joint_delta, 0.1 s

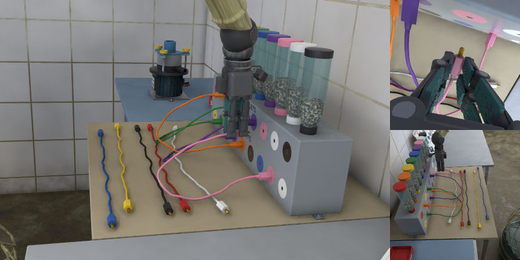R joints 115 35 27 93 -66 -42 42, 795 -342 146, 5 0 -100, -10 -100 -1, 17. Torso joints 808. Base. Camera 327 -1335 503, 32 89 -32, 94 -33 5

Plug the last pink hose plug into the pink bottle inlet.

R489496512475520484478491 B500500500
